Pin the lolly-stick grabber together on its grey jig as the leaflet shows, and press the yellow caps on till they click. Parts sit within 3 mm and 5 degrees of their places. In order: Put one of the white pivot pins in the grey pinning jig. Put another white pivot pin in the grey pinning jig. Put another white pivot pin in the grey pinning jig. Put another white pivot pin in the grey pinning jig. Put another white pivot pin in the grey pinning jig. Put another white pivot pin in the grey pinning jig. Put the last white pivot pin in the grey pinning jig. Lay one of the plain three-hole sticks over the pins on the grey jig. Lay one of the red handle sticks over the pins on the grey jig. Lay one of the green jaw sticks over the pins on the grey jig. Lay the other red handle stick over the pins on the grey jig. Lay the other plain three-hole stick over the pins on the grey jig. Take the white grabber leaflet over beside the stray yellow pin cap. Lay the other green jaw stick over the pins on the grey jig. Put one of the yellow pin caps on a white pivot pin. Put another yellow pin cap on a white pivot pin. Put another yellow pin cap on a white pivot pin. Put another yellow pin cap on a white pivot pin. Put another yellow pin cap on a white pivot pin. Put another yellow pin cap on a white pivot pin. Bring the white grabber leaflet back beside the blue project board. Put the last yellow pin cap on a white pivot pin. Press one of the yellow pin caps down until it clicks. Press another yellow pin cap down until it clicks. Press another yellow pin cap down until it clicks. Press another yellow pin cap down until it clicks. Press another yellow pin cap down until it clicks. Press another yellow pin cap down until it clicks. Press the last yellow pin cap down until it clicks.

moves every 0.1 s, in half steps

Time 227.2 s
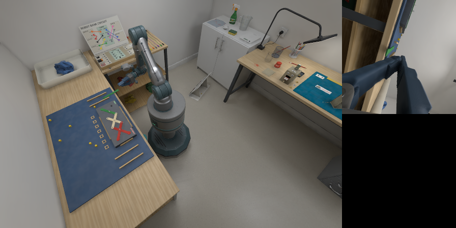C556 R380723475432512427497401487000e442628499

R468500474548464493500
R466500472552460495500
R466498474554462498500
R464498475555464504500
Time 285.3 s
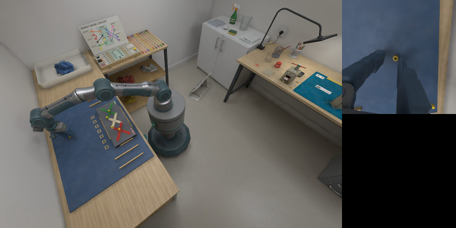C556 R315730356500600500401500490035e399655400

R510512501
R514504502
R519498503
hold
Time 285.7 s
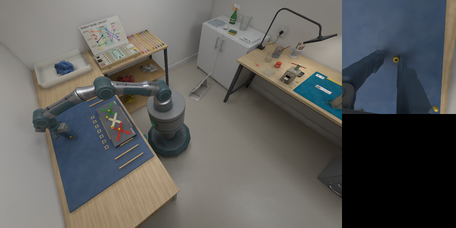C556 R318731357500600500401500490035e401652401

R506492499
hold
hold
R502498502
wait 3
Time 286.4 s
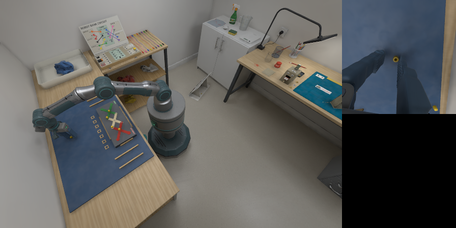C556 R317731356500600500401500490035e401652401

R504488501
R504478501
R502474500
R502480500
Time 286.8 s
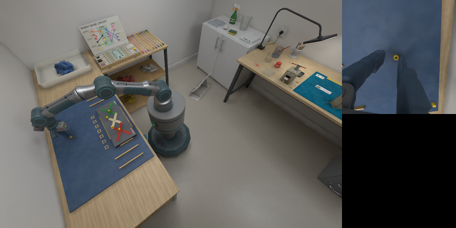C556 R317727356500600500401500490035e401651401

hold
hold
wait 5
R500506500
R498514500
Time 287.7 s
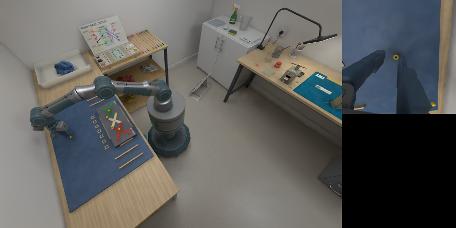C556 R317727356500600500401500490035e401652401

R500522502
R504520501
R508514501
R510504501
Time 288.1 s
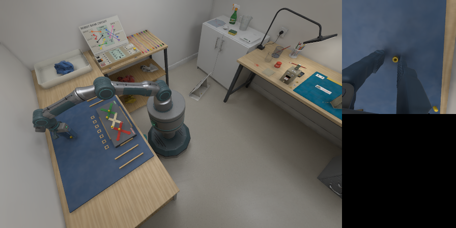C556 R317732356500600500401500490035e401653401

R512496502
R512490502
R512490502
R512492500
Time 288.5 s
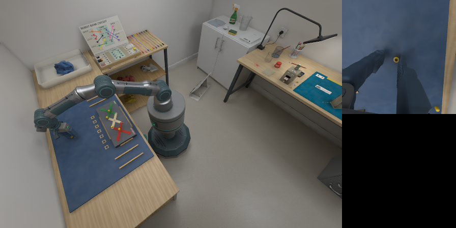C556 R319731357500600500401500490035e402650401

R514494500
R514496502
R514494502
R512492502
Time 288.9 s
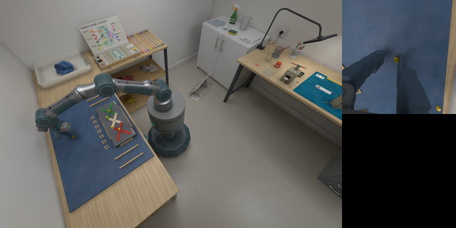C556 R322730357500600500401500490035e404647401

R508486501
R502478502
R500478500
R500484500
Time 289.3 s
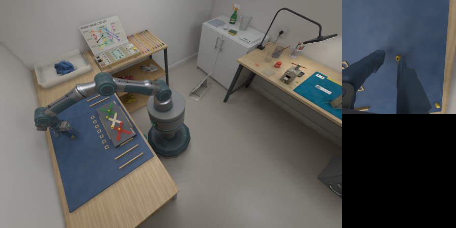C556 R322728357500600500401500490035e405646402

hold
hold
hold
R502496502
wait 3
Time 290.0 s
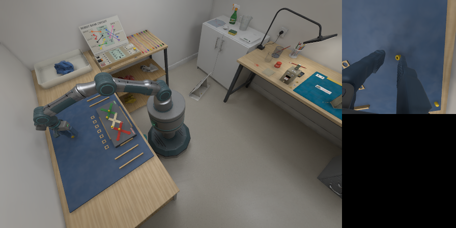C556 R322726357500600500401500490035e405646402

R496504501
R488510502
R488516502
R496516501
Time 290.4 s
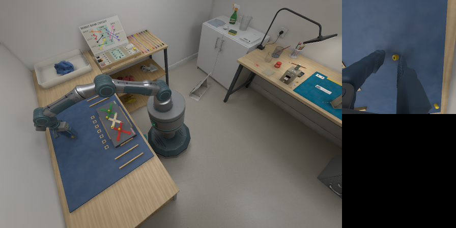C556 R320729357500600500401500490035e403649401

R506510501
R512504502
R516498502
R516496502
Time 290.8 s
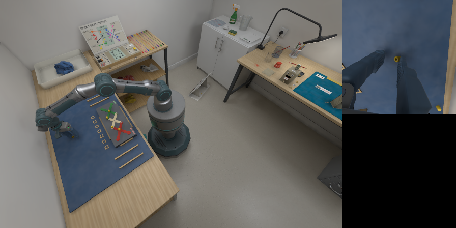C556 R322730357500600500401500490035e404647402

R514494502
R510492503
R506484501
R502478500
